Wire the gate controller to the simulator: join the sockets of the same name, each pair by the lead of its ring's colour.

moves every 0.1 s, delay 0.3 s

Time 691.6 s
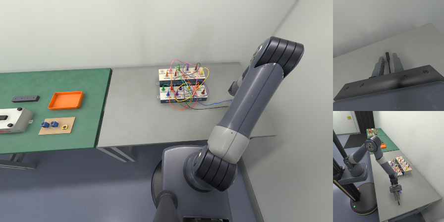C561 R634673362574567500501500400026e571558328

R506514502
R504510500
R501505499
hold
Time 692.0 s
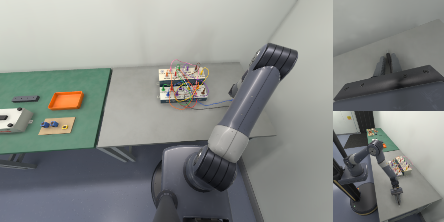C561 R639681364575567500501499400020e575567331

hold
R500501499500500501480
hold
hold
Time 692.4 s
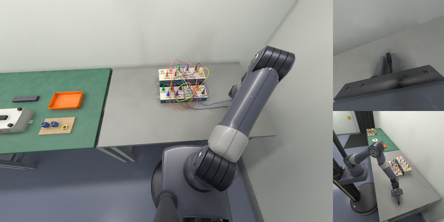C561 R640683364575566500501500400019e576568332

hold
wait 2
R499488500
R497475501500501501500
R487468505501503506500
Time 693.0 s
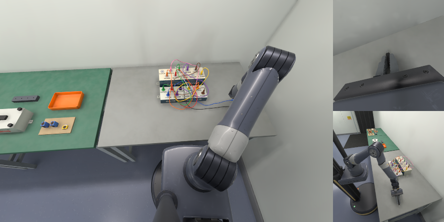C561 R640683364574567500501500400011e576567332

R476470509501505511500
R468477513500506515500
R464484516501507517500
R463487517502507517500
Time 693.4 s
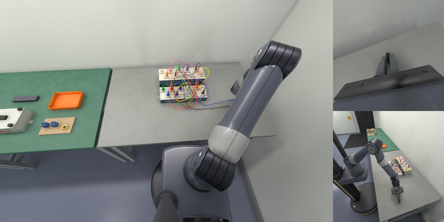C561 R637674365572570499499500400011e573560328

R462487517502507517500
R462487517502507518500
R462487518503507518500
R462487518504507517500
